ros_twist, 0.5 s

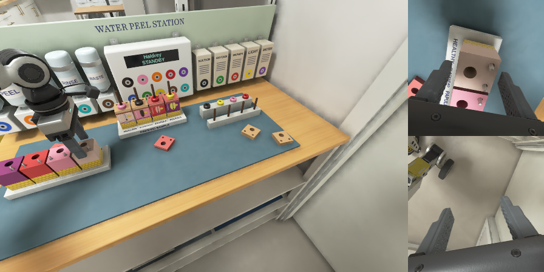R 240 -330 254, 0 0 -100, 76 -65 0, 64. L 451 311 103, 0 0 -100, -94 -34 0, 64. Base. Head -3 45. Camera 121 -5 445, 71 -4 -71, -6 -100 0

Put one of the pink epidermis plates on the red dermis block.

right_twist: {linear: {x: 0.000, y: 0.000, z: 0.000}, angular: {x: 0.00, y: 0.00, z: 0.00}}
right_gripper: {position: 0.064}
left_twist: {linear: {x: 0.056, y: -0.154, z: 0.040}, angular: {x: 0.00, y: 0.01, z: -0.60}}
left_gripper: {position: 0.068}
cmd_vel: {linear: {x: 0.000, y: 0.000}, angular: {z: 0.000}}
head: {pan: 0.00, tilt: 0.00}
